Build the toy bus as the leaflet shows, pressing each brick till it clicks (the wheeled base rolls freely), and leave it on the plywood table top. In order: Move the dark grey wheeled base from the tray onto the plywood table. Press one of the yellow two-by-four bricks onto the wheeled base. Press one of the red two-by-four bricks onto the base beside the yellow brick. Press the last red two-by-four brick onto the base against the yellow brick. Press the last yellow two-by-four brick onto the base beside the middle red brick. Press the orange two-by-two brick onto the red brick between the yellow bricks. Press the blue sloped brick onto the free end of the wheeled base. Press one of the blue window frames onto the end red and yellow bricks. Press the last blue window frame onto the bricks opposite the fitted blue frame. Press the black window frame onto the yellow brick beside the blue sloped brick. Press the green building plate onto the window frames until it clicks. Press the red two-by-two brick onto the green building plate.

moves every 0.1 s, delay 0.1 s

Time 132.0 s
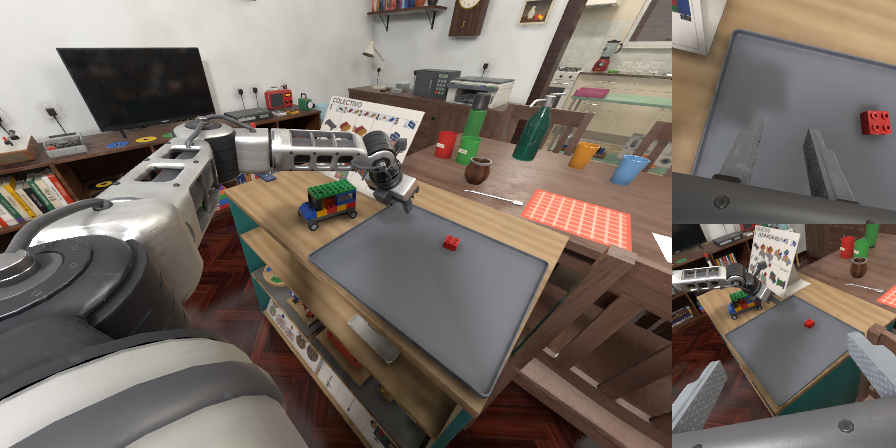C536 R574509260483538591598496521110e607537162 L545582385542580542571500429038e455529345 E546536

L540511479500492500500
L537510480501493499500
L532509483501494499500
L527507486500495500500
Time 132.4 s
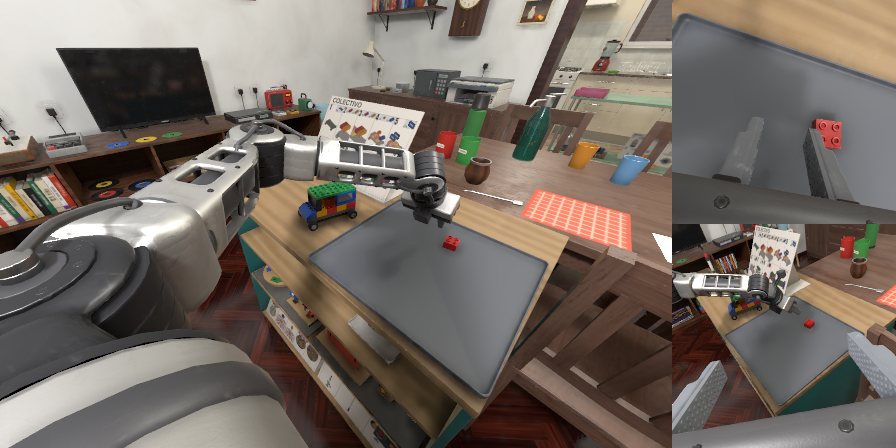C536 R574509260483538591598496521110e607537163 L563587376538580547578500437038e473532344 E546536

L522506488500496500500
L517505490
L510503495500499500500
hold
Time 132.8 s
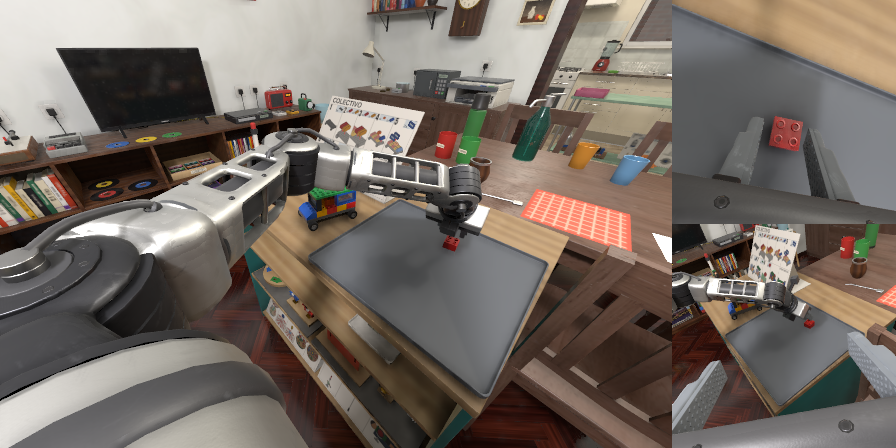C536 R574509260482538591598496521110e607537163 L571589371535580549581500441038e481533342 E546536

hold
hold
hold
L501511502500500500508
L503521504e506507498
